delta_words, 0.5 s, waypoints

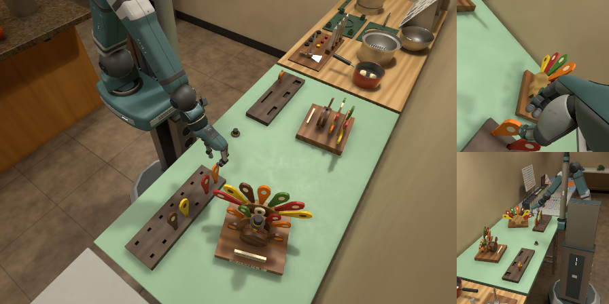R -36 749 541, -5 100 -7, 81 0 -58, 24, tips 15 27 124, 21 66 126, 4 66 126. Base. Camera 920, 1 80 60, 100 -1 0

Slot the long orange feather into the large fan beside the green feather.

R left 1 down 50 near 3 tipaway 0 open 2t500499501i500501500m500500500 B500500500
